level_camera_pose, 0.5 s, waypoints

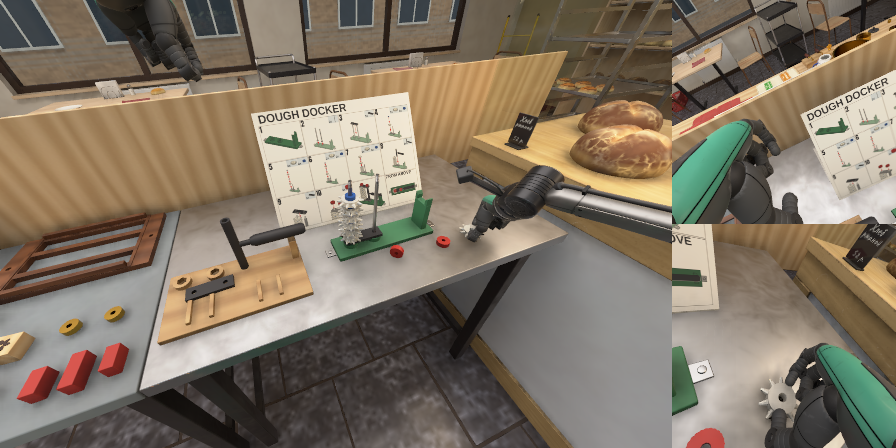R 315 408 446, -17 98 10, 54 0 84, 17, tips 17 23 107, 17 68 108, 6 43 70, -10 40 63, -21 39 57. L -209 57 425, 25 96 9, 35 0 -94, 30, tips 15 -16 107, 16 -78 108, 7 -43 74, -10 -40 66, -21 -39 59. Base. Head 10 24. Camera 419, -3 64 77, 100 5 0
R579602361483598510554500584017t500500500i500500500m500500500r500500500l500500500 L448514356525596509535500406030t500500500i500500500m500500500r500500500l500500500 B500500500 E500500

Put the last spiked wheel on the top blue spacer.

R564585356484598511559501581003t500505498i501493497m500500494r500501494l500501496 L448514356525596510535500406030t499500500m500499499 E499500
